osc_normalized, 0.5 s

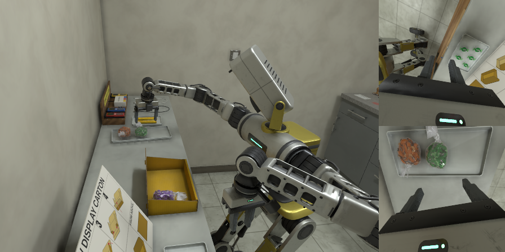R 407 -580 141, 4 -15 -99, -100 -9 -3, 96. L 330 260 182, -1 0 -100, 100 -2 -1, 36. Base. Camera 680 689 733, -35 -83 -44, -93 36 5

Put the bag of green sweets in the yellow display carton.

[0.039, -0.421, -0.081, 0.006, 0.009, -0.267, -0.82, 0.000, 0.000, 0.000, 0.000, 0.000, 0.000, 0.35, 0.000, 0.000, 0.000]
